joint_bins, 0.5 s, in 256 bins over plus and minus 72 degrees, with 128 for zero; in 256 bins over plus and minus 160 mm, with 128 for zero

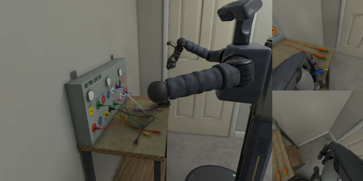R joints 55 70 -35 119 79 -96 91, 466 -303 1050, -8 52 -85, 70 -58 -42, 11, tips 17 28 106, 17 66 108, 6 43 74, -10 40 66, -22 39 60. L joints 80 32 -108 112 46 -31 78, 429 -54 860, -26 -39 -88, -83 56 -1, 0, tips 18 -35 106, 19 -57 108, 6 -44 70, -10 -40 62, -21 -39 55. Torso joints 682. Base. Camera 170 988 1369, 40 -85 -35, -91 -41 -5

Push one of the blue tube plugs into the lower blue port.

128 128 128 128 128 128 128 29 128 128 128 128 128 128 128 128 128 128 128 128 128 128 128 134 139 145 152 120 91 164 0 128 131 130 127 126 130 128 128 124 128 128 125 127 127 126 127 128 128 128
